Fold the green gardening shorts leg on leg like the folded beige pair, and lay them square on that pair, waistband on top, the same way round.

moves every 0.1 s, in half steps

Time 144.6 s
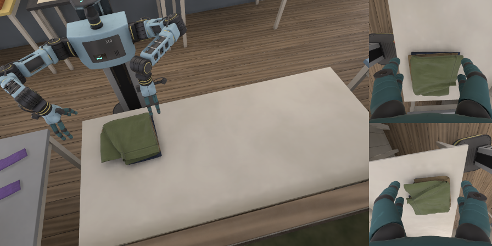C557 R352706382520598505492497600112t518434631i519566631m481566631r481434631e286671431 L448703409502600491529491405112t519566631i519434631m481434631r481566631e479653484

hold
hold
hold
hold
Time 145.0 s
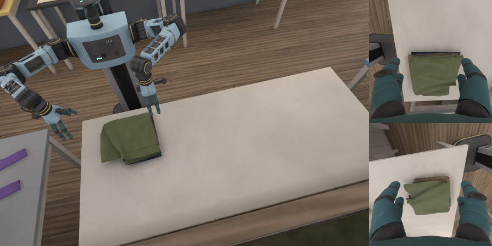C557 R352706382520598505491497600112t518434631i519566631m481566631r481434631e286671431 L448703409502600491529491405112t519566631i519434631m481434631r481566631e479653484

done
